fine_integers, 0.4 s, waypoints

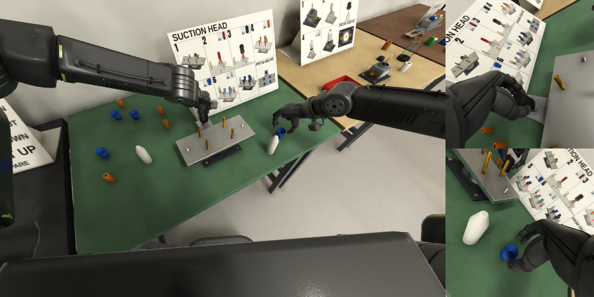R 495 -245 51, 0 0 -100, 73 68 0, 41, tips 13 12 104, 20 66 106, 5 67 105, -8 34 55, -18 33 50. L 539 32 92, -1 1 -100, -96 29 1, 22, tips 15 -22 104, 20 -56 105, 5 -57 105, -8 -33 52, -18 -33 47. Base. Camera 123 -6 506, 54 -4 -84, -7 -100 0
49513,-24526,5059,12592,28758,27,4129,1274,1239,10441,1972,6601,10558,520,6654,10532,-848,3366,5547,-1829,3296,5012,53910,3217,9165,18662,-25249,-256,2180,1483,-2220,10427,2003,-5577,10479,480,-5744,10491,-798,-3325,5228,-1770,-3321,4701,0,0,0

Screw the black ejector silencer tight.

49534,-24571,5018,12595,28758,8,4149,1282,1221,10441,1972,6617,10559,519,6660,10529,-853,3345,5568,-1782,3295,4941,54113,3456,9187,7471,-30511,-111,809,1053,-2734,10269,1955,-5229,10412,483,-5419,10391,-796,-3321,4972,-1772,-3370,4484,2,-1,0
